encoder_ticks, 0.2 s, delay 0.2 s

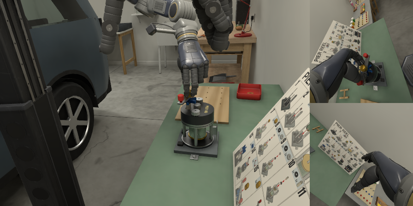R joints 92 49 -53 120 61 -100 1, 369 -393 1248, 0 0 -100, 100 0 0, 96, tips 15 -12 123, 21 106 124, 4 106 125, -13 107 122, -28 104 102. L joints 35 56 -100 91 71 -48 -25, 413 -13 1037, -1 0 -100, -18 98 0, 30, tips 15 -24 124, 24 -69 125, 6 -69 125, -10 -40 66, -22 -39 59. Torso joints 816. Base. Camera 387 -644 1288, -11 90 -42, 99 8 -8
3100,2607,1450,3419,2738,913,2056,96,15,-12,123,21,106,124,4,106,125,-13,107,122,-28,104,102,2447,2690,915,3081,2856,1501,1763,30,15,-24,124,24,-69,125,6,-69,125,-10,-40,66,-22,-39,59,816,0,0,2048

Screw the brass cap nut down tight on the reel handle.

3101,2607,1450,3419,2738,913,2056,96,15,-12,123,21,106,124,4,106,125,-13,107,122,-28,104,102,2477,2642,906,3143,2648,1493,2021,28,15,-25,124,24,-67,125,6,-68,125,-10,-40,65,-21,-39,59,816,0,0,2048
